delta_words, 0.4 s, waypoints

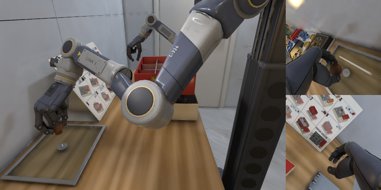R -60 249 1035, 0 100 0, -100 0 -6, 14, tips 15 32 125, 24 61 126, 6 61 125, -10 40 66, -22 39 60. L -285 301 435, -1 100 0, 60 1 80, 30, tips 15 -22 125, 24 -67 126, 6 -67 125, -10 -43 56, -22 -42 51. Base. Camera 399, -2 43 90, 100 5 0

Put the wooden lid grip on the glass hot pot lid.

R down 8 open 1t500499500i500501500l500500500 L left 1 down 7 close 15t503480495i498512497m500507498r500500500l501500500 B500500500
